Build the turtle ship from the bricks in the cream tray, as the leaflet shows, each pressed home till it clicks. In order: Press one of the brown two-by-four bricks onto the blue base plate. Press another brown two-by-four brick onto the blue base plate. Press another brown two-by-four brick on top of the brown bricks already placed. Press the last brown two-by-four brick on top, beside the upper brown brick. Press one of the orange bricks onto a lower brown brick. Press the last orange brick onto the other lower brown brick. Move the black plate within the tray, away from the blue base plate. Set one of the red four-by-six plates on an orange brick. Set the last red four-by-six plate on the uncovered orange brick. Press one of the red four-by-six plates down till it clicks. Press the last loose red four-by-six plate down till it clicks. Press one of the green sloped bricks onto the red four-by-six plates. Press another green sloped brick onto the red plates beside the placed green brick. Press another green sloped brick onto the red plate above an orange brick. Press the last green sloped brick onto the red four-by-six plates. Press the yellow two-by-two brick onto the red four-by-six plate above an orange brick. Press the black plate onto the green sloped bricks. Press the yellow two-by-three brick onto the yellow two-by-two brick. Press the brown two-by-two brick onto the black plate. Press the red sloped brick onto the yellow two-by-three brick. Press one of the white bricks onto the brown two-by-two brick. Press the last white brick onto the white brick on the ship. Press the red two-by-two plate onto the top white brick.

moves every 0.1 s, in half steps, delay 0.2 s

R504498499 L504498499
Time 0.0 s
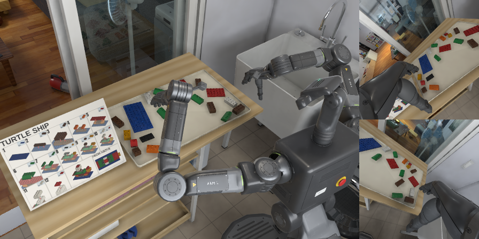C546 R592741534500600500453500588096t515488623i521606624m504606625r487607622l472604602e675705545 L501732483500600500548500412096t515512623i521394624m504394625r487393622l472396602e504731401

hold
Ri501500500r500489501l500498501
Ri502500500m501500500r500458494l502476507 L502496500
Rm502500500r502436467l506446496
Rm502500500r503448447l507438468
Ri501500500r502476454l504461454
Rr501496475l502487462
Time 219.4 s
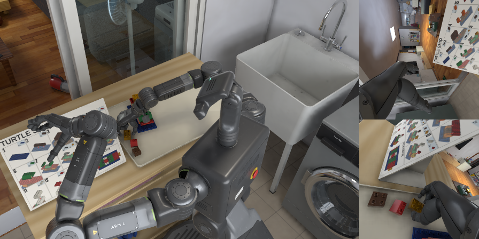C546 R454794509500600499401500485027t515518624i515575625m507543574r490540566l478539560e548733547 L409698413429563467552515416096t515512623i521394624m504394625r487393622l472396602e437715349

hold
hold
Rt500502500i500497500
Rt500505500i500495500
hold
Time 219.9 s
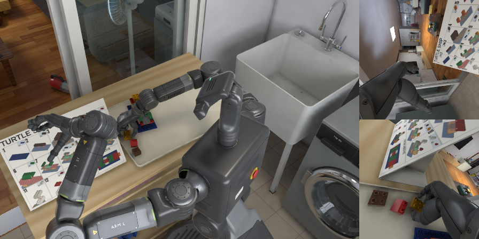C546 R454794509500600500401500484027t515518624i515575625m507543574r490540566l478539560e548733547 L409698413429563467552515416096t515512623i521394624m504394625r487393622l472396602e437715349

Rt500504500i500495500
Rt500503500i500495500
Rt500503500i500495500
Rt500503500i500495500
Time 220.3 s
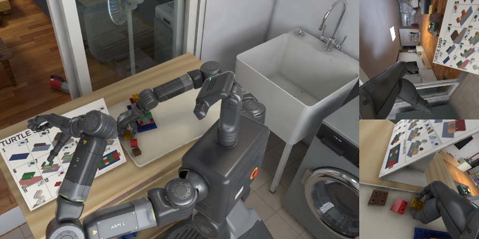C546 R454794509500600500401500484019t515523624i515570626m507543574r490540566l478539560e548733547 L409698413429563467552515416096t515512623i521394624m504394625r487393622l472396602e437715349

Ri500496499
Rt500509498i501490497m500500497r500500498l501500498
Rt501516496i502484495r500500497
R504496499t501517495m500500497l501500497
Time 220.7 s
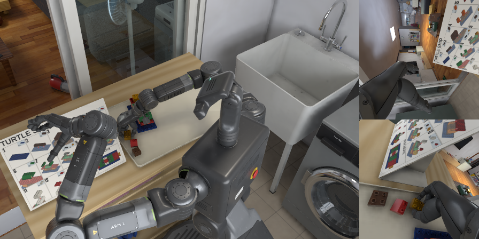C546 R454794509500600500401500484017t515524624i515566625m507543574r490540566l479539559e548733547 L409698413429563467552515416096t515512623i521394624m504394625r487393622l472396602e437715349

R504488499t501518495i502484495m500500497r500500497
R502476502t501517496m500500497r500500497l501500497
R504460509i503483495m500500497r500500497
R504446520500498500500m500500497r500500497l500500498
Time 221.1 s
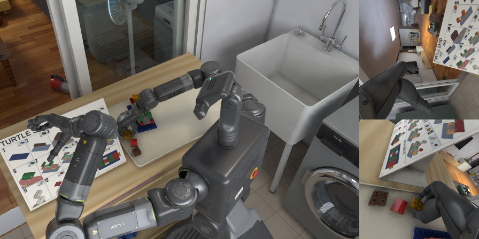C546 R454792509500600500401500484015t515525624i515566625m507544570r490540562l479539556e548732547 L409698413429563467552515416096t515512623i521394624m504394625r487393622l472396602e437715349

R508436541502496500500m500500497r500500497l500500498
R510434563502492500500
R513434587500490500500m500500497r500501498l500501498
R516438605498486500500
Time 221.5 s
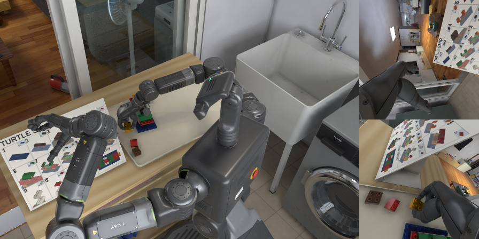C546 R455782515500600500402500482015t515525624i516566625m507544566r490540559l479539553e551727549 L409698413429563467552515416096t515512623i521394624m504394625r487393622l472396602e437715349

R517446621498484500500
R521458630500482500500m500501498r500501499l500501499e522492506
R521470637502482500500
R519482629502484502500
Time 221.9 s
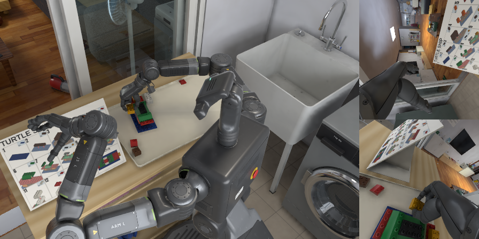C546 R457772538500600499404500472015t515525624i516566625m507544564r490541558l479540552e557724551 L409698413429563467552515416096t515512623i521394624m504394625r487393622l472396602e437715349

R516500603500486502500r499501499l500501499
R513514575500488500500
R509518545
R504516522r500502499
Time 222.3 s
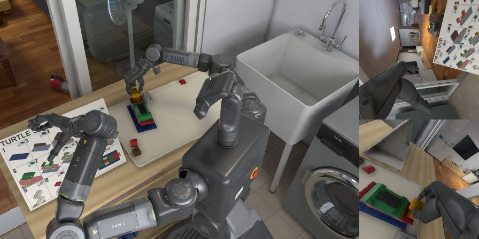C546 R460771559500600499407500463016t515525624i516566625m507545563r490542556l478542551e555726550 L409698413429563467552515416096t515512623i521394624m504394625r487393622l472396602e437715349

hold
hold
R502498500
hold
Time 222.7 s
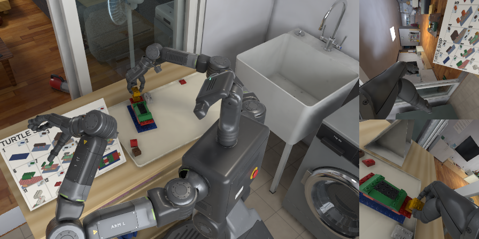C546 R460773561500600500407500462016t515525624i516566625m507545563r490543556l478542551e554727550 L409698413429563467552515416096t515512623i521394624m504394625r487393622l472396602e437715349

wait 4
R502504498500502500500
R499512496502502500500
R500516498502502500500
R502512498
R502506500
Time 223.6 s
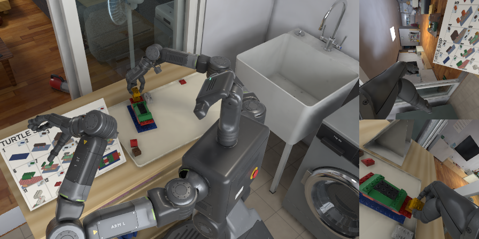C546 R460775561501600501407501463016t515525624i516566625m507545563r490543556l478542551e554728550 L409698413429563467552515416096t515512623i521394624m504394625r487393622l472396602e437715349

R504502499
Rt502517495i502484495
hold
hold
R502504500t503526492i504475491m500500501r500500501l500500501
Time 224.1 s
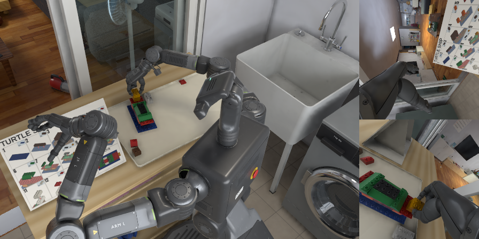C546 R460776561500600501407501463016t515525624i515566625m507545563r490543556l478542551e555729550 L409698413429563467552515416096t515512623i521394624m504394625r487393622l472396602e437715349

R502510500500500498500t505536486i507466485
R504516499t505536485i507465484
R504520499t505537485r500500499
R504522501m500500499
R504522501l501500499
